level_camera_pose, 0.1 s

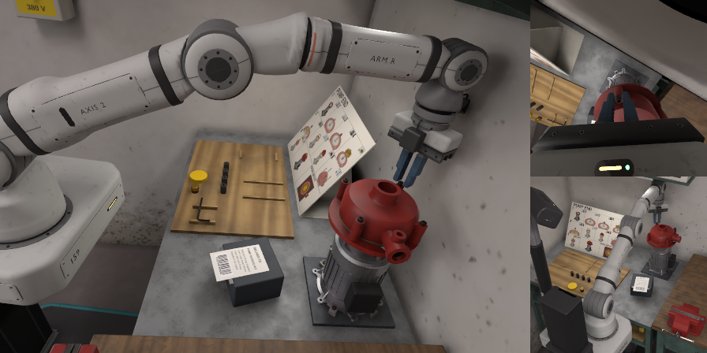R 317 344 520, 0 100 0, 57 0 -82, 14. Base. Camera 637, 6 58 81, 99 -11 0
R579586380500600500557500418014 B500500500

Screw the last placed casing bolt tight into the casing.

R579586381500600500591500458014
